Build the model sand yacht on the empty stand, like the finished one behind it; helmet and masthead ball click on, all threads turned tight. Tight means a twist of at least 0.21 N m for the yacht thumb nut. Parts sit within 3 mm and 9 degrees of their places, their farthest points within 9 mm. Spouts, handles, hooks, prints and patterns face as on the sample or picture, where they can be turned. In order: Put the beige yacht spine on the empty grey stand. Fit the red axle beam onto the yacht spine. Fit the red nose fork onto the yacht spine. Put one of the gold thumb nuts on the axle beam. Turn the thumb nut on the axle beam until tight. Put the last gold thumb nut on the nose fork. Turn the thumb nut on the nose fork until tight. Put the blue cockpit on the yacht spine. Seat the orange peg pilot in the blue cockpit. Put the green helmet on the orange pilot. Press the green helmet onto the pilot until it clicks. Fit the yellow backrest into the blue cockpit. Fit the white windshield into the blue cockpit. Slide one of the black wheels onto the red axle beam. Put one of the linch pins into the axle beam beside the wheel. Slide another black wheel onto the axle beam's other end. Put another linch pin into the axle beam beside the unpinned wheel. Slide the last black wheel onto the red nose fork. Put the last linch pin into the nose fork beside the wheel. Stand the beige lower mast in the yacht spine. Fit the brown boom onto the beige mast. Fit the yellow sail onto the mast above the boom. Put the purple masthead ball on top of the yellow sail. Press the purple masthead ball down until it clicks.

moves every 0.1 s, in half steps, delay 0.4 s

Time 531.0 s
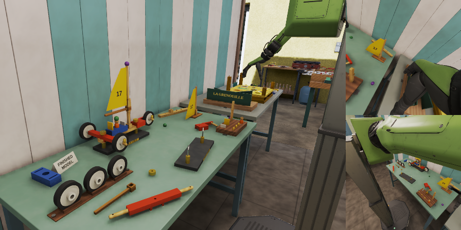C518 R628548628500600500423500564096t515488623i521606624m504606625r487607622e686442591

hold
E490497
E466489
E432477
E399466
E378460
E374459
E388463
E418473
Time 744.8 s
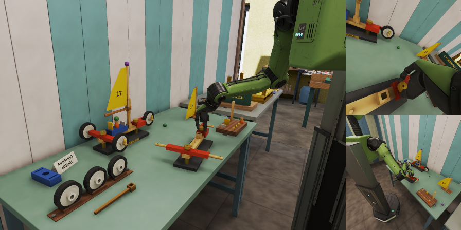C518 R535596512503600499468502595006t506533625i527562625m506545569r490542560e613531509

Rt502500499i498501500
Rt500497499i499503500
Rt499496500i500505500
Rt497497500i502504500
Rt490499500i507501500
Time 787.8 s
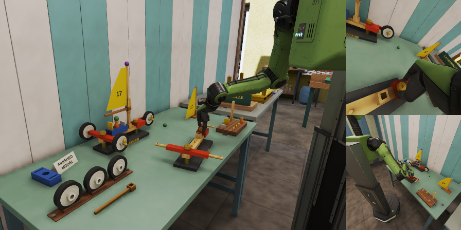C518 R536596512503600499469502595013t516528625i515569626m507545570r490541562e613531509

Rt501512499i499489498
Rt510516498i493484496
Rt513517497i492483495
Rt515511498i494487496
Ri493487495
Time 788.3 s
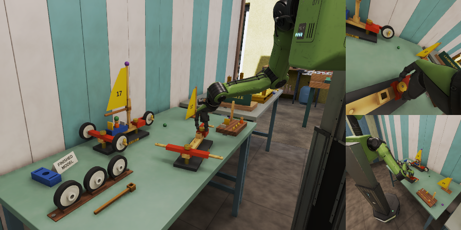C518 R535596512503600498469502595008t500532625i531564626m507545570r490541562e613531509

Rt515512497
Rt514514496i493486494
Rt513515495i494485494
Rt513517494
Rt512518493i496483494
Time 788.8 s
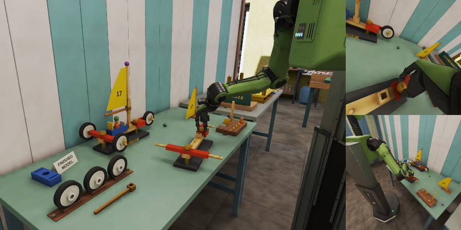C518 R536596512502600499469502595003t504535625i527561626m507545570r490541562e613531509

Ri497482494
hold
Rt501498499i497501499
Rt499495500i498504500
Ri500504500
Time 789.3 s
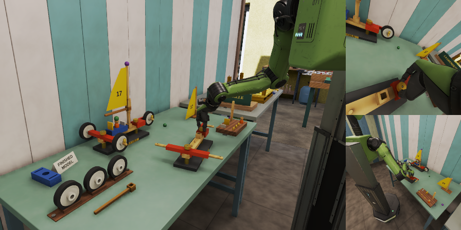C518 R536596512503600499468502595009t512531625i520565626m507545570r490541562e613531509

Rt494498500i505502500
Rt488502500i511499500
Rt485506500i514495500
Rt489508500i511493500
Rt498510499i503491499
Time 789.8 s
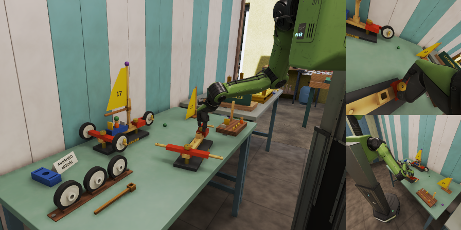C518 R535596512503600499469502595015t515527625i515569626m507545570r490541562e613531509

Rt508514498i496486497
Rt513517497i492483495
Rt515511499i493486496
Rt514511498i493487495
Rt514511497
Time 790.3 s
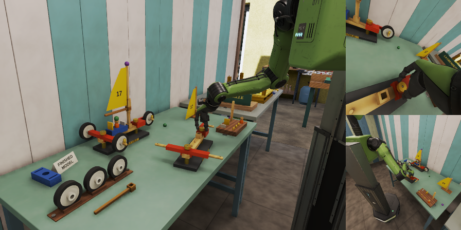C518 R535596512503600498469502595008t499532625i531564626m507545570r490541562e613531509

Rt514513496i493486494
Rt514514495i493485494
Rt514516494
Ri495483494
Rt511518493
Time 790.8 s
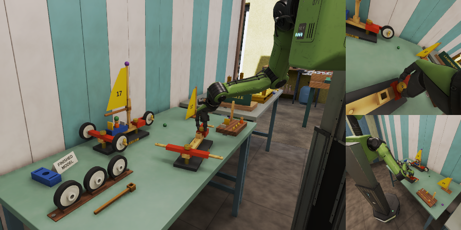C518 R536596512502600499469502595004t505535625i527562626m507545570r490541562e613531509

Rt510519493i498481494
Rt502500499i497500499
Rt501497500i498503500
Rt500496500i499504500
Rt497497500i503503500
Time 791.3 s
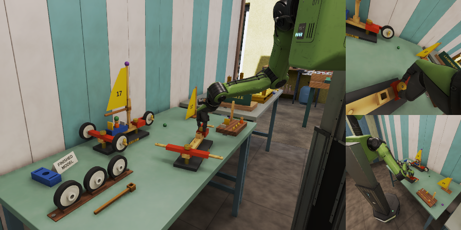C518 R535596512502600499468502595010t513530625i518566626m507545570r490541562e613531509

Rt491500500i509500500
Rt486504500i514496500
Rt486507500i513493500
Rt493509499i506492499
Rt504513499i498488498
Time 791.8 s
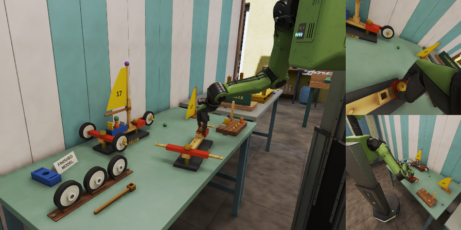C518 R536596512503600499469502595016t515526625i516570626m507545570r490541562e613531509

Rt512517497i493484495
Rt513516497i492483494
Rt515511498i493486495
Ri493486495
Rt515512497i493486495
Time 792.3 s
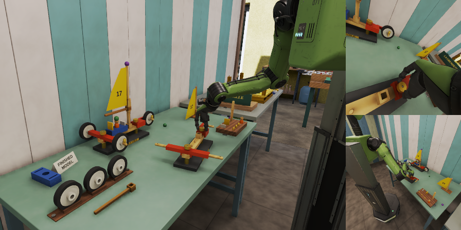C518 R535596512503600498469502595003t501535624i530562626m507545570r490541562e613531509

Rt515514496i493485494
Rt515515495
Rt514517494i494483494
Rt513518493
Ri496481493
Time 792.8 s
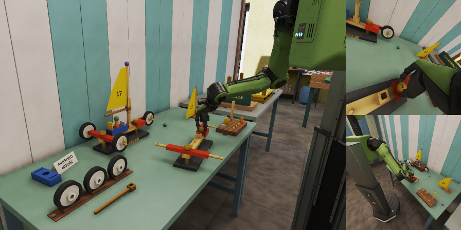C518 R535596512503600499469502595005t504534625i526563626m507545570r490541562e613531509

Ri499481494
Rt503514496i500486496
Rt501503499i501498499
Rt500496499i500504499
hold
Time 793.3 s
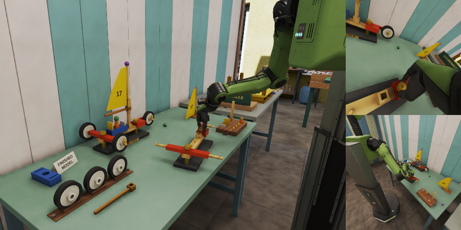C518 R535596512503600499468502595011t513530625i517566626m507545570r490541562e613531509

hold
hold
hold
hold
Rt500499500i500499500m500500502r500499502
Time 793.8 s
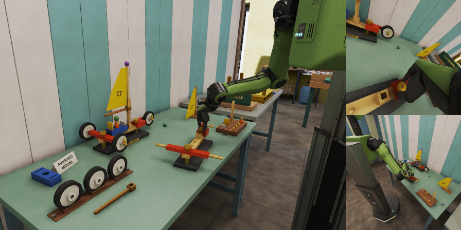C518 R536596512503600499469502595015t515527624i515570625m507545570r490541562e613531509

Rt500498500r500499504
Rm499500502
Rt500504500i500495500m499499503
Rt500504500
Ri500501500
Rt500503501i500501500m500500501
hold
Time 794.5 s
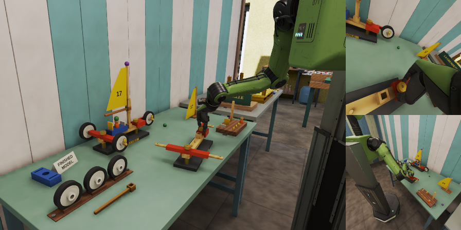C518 R535596512503600498469502595018t515524624i515570625m506545572r490540566e613531509

Rt500501500
Rt500505498i501493498m500500499r500500499
Rt501511496i502486497m500500497r500500497
Rt501516495i502482495
Ri502484496m500500497r500500497
Rt501516495m500500497r500500497
Rm500500497
Rm500500497r500500497
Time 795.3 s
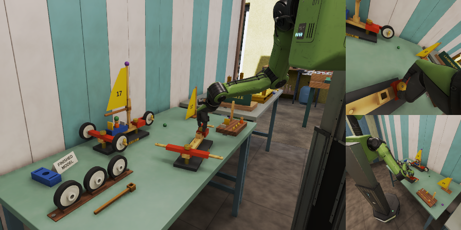C518 R536596512503600498469502595011t516530624i516568625m506544572r490540564e613531509

hold
Rm500500497r500501497
hold
Rm500500497r500501498
hold
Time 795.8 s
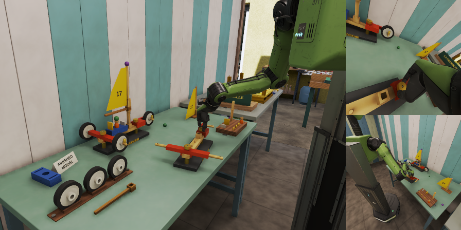C518 R536596512503600498469502595010t516530624i515567625m506544568r490541560e613531509

hold
Rm500501499r500501499
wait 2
Rt501509497i501491497m500499502r500499501
Rt500496500i500504500m500499503r500499503
Rt498495500i502505500m500499503
Rt493497500i507503500m500500503r500499503
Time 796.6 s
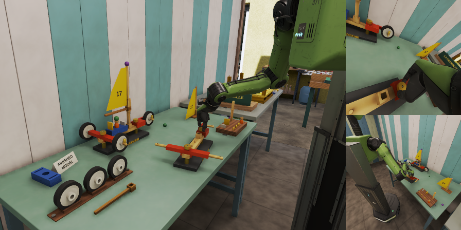C518 R536596512503600499469502595011t516530624i515567625m506545563r490543556e613531509

Rt487502500i512498500
Rt485507500i514493500m500500502r500500502
Rt490509500i510492500
Rt500511500i502490499m500500501
Rt509515499i494486497m500500501r500500501
Rt513517497i491483495
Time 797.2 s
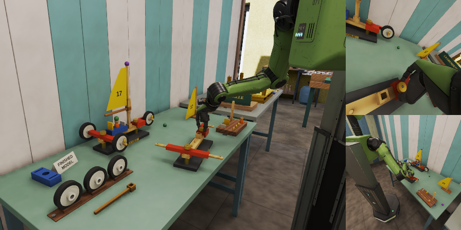C518 R535596512503600499469502595016t511526624i520571625m506543567r490541559e613531509

Rt515511498i493488496m500500501
Ri493488495r500500501
Rt515512497i493488495
Rt514514495i493487494m500500501
Rt514515494i493486494
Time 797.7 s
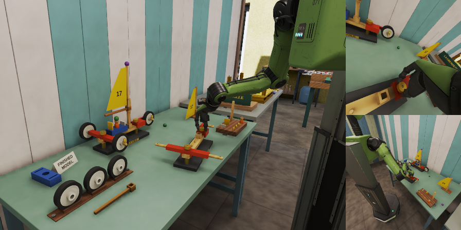C518 R535596512503600498469502595001t501536624i530561625m506543569r490541561e613531509

Rt513517493i493485494
Rt513518493i494484494
Ri496483494
Rt509520493
Rt503499499i498502500
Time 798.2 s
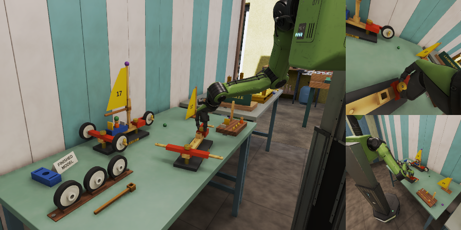C518 R535596512503600498468502595007t508532625i524564625m506543570r490541562e613531509

Rt502496499i499505500
Rt501496499i499505500
Rt496497500i504503500
Rt488501500i511499500
Rt483505500i515495500
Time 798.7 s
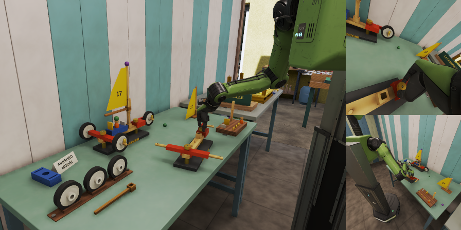C518 R536596512503600499468502595010t516530624i515567625m506543571r490541562e613531509

Rt485508500i513493500
Rt494510500i505491499
Rt506514499i497487497
Rt513517497i492483495
Rt515511499i493488497
